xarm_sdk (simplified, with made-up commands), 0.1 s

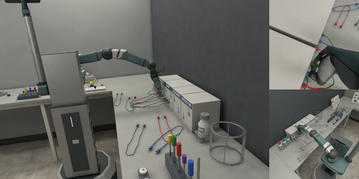R -26 -735 95, 55 -34 -76, -78 12 -61, 1, tips 17 35 106, 19 57 107, 7 45 63. Base. Camera -1487 -340 588, 95 -11 -30, -14 -99 -8
arm.set_servo_cartesian([-26.2, -734.5, 95.0, -141.2, -11.8, -107.8])
arm.set_gripper_position(6)
arm.move_thumb(16.6, 35.1, 105.6)
arm.move_index(18.5, 56.8, 107.4)
arm.move_middle(6.7, 44.8, 63.1)
base.move(0.0, 0.0, 0.0)

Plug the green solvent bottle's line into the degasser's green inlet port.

arm.set_servo_cartesian([-26.2, -740.8, 96.0, -141.3, -12.0, -107.8])
arm.set_gripper_position(0)
arm.move_thumb(20.8, 57.2, 91.3)
arm.move_index(23.7, 35.4, 92.7)
arm.move_middle(6.7, 44.4, 63.4)
